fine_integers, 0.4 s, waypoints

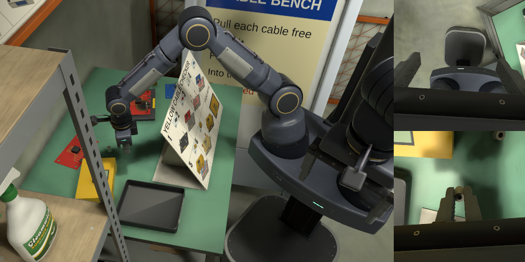R 417 -538 85, 0 0 -100, -59 -80 0, 12. L 437 91 510, 0 0 -100, 0 -100 0, 110. Base. Camera 828 98 987, -52 -42 -74, -66 75 4
41693,-53824,8509,-29822,9832,35,1221,43682,9054,51008,-31400,-2,24,11000,0,0,0

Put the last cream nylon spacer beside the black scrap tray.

46375,-50936,3102,-29152,11736,-54,0,43666,9048,51009,-31391,-1,33,11000,-5,-4,1
